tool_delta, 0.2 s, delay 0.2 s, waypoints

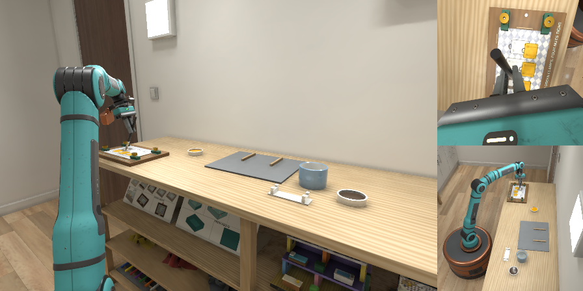R -452 211 1260, 32 94 -12, -33 0 -94, 11. Base. Camera 1180, 0 23 97, 100 2 0

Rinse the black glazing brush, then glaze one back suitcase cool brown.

R509478503501499500489 B500500500
